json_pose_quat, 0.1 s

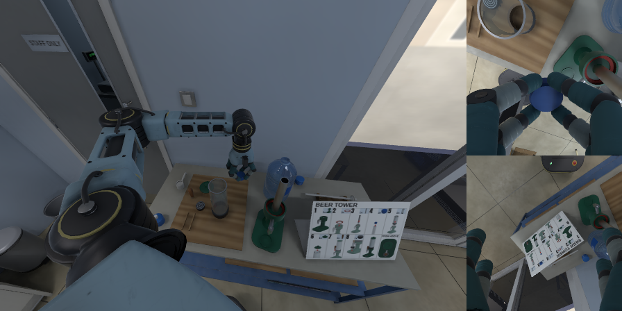R 365 -190 775, 0 0 -100, 0 100 0, 112, tips 19 -66 131, 19 66 131, -19 66 131, -19 -66 131. L 426 295 412, 0 0 -100, 84 -55 0, 4, tips 20 10 130, 19 -10 129, -19 -12 130, -19 15 130. Base. Head 41 42. Camera 116 56 867, 55 49 -68, 66 -75 0
{"right": {"position": [0.365, -0.190, 0.775], "rotation": [0.001, 0.000, -1.000, 0.000], "gripper": 0.112, "thumb": [0.019, -0.066, 0.131], "index": [0.019, 0.066, 0.131], "middle": [-0.019, 0.066, 0.131], "ring": [-0.019, -0.066, 0.131]}, "left": {"position": [0.426, 0.295, 0.412], "rotation": [0.002, -0.879, -0.477, 0.001], "gripper": 0.004, "thumb": [0.020, 0.010, 0.130], "index": [0.019, -0.010, 0.129], "middle": [-0.019, -0.012, 0.130], "ring": [-0.019, 0.015, 0.130]}, "base": [0.000, 0.000, 0.000], "head": [0.723, 0.740]}

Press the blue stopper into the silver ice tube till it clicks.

{"right": {"position": [0.365, -0.191, 0.775], "rotation": [0.001, 0.000, -1.000, -0.001]}, "left": {"position": [0.473, 0.235, 0.440], "rotation": [-0.003, -0.885, -0.465, 0.001], "gripper": 0.000, "thumb": [0.018, 0.003, 0.127], "index": [0.019, 0.000, 0.125], "middle": [-0.019, 0.002, 0.124], "ring": [-0.019, 0.003, 0.125]}, "head": [0.721, 0.740]}
